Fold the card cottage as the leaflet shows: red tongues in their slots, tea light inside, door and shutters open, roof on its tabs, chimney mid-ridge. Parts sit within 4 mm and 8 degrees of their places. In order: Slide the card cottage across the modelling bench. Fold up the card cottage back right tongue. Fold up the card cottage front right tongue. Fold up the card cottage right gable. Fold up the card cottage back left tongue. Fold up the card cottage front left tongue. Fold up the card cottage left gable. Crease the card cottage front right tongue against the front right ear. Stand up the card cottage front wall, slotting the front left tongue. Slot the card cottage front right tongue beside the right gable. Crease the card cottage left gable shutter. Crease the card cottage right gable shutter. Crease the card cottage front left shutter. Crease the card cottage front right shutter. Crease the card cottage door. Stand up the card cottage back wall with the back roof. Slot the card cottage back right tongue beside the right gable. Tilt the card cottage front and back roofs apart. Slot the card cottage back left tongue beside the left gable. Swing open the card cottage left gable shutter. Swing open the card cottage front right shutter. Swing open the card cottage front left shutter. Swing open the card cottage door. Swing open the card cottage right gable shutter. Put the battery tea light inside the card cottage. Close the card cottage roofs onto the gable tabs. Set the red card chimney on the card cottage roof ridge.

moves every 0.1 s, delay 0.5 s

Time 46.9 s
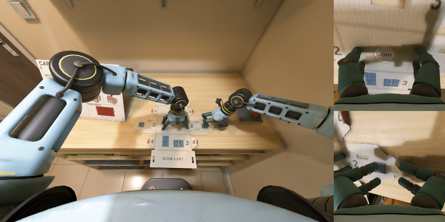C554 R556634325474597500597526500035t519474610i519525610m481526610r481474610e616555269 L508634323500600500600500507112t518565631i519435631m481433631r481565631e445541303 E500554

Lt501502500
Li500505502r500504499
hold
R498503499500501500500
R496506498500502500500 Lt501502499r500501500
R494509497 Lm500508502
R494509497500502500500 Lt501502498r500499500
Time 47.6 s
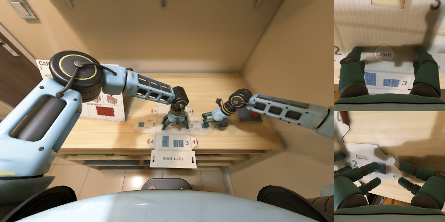C554 R556634325474597500597526500035t519474610i519525610m481526610r481474610e616555269 L508634324500600501600500507112t518565632i519434632m481433631r481567630e446541303 E500554

R493507498 Li500504501
R493504499 Lm500508503r500498501
R493502499 L501507499r500497501
R493501500 Li500505501
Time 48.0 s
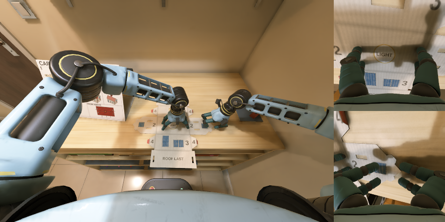C554 R556635324474597500597526499035t519474610i519525610m481526610r481474610e616556269 L508634324500600501600500507112t519566632i519434632m481433631r481569630e446541303 E500554

Ri500501501 Lr500496501
R497500500m500501501 Lt500502500m500509503r500496502
R498498500
R499496500 Li500505502r500495502
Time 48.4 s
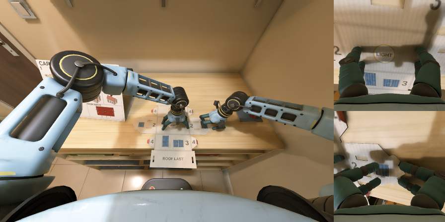C554 R553637324474597501597526498035t519474610i519525610m481525610r481474610e615557270 L508634323500600501600500507112t519566631i519434631m481433631r481569630e446541303 E500554

R499493500 Lr500495502
R499491500 L501507498499500500500t500502499r500494502
R498488500
R498486500
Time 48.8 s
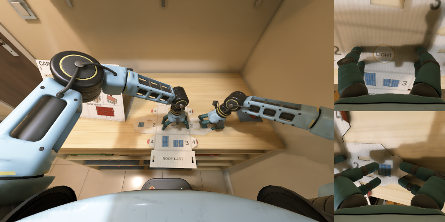C554 R552637324475597501597525498035t519474610i519526610m481526610r481474610e614557271 L508634324500600501600500507112t519566631i519434631m481433631r481568630e445541303 E500554

R496483500 Lm500510504r500494503
R495480500m500499499 Li500505503
R493478500i500499499 L500507499r500493503
R492477500
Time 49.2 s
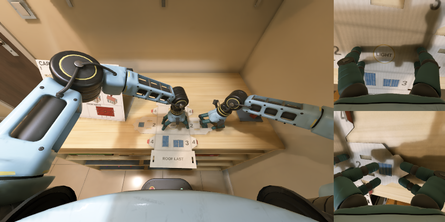C554 R552635323474597501597526498036t519474610i519527611m481527611r481474610e615556270 L508634323500600500600500507112t519566631i519434631m481433631r481568630e445541303 E500554

R490477500 Lm500511504
R489479500 Li500506502r500493502
R490484501 Lt500503500r500492503
R494489501
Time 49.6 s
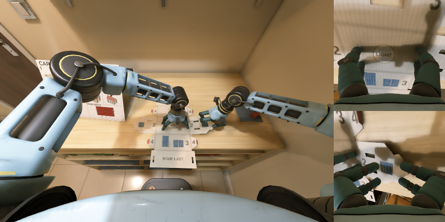C554 R550629323474597501597526498036t519474610i519527611m481527611r481474610e615554270 L508634323500600500600500507112t519566631i519433631m481433631r481568631e445541303 E500554

R505496500500500502500 Li500506502
R516505500500501504500 Lt500502499m500511503
R523521499500501508500 Lr500491503
R524536499500500512500 Lt500501499
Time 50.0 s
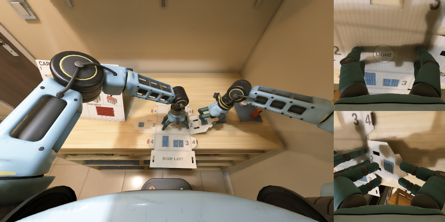C554 R548622324474597501597526498035t519474610i519526610m481526610r481474610e615553271 L508634323500600500600500507112t519566631i519433631m481433631r481567631e445541303 E500554

R521541499500500512500
R517537500501500511500 Lt500501499
R511524500
hold
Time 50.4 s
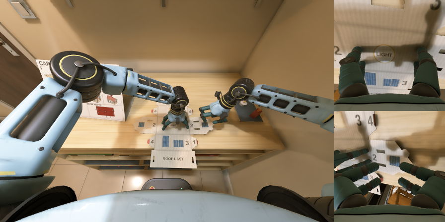C554 R551622324471596501596529497035t519474610i519526610m481526610r481474610e617553268 L508634323500600500600500507112t519567631i519434631m481434631r481567631e446541303 E500554

hold
Li500506502r500491503
hold
Lt500501500
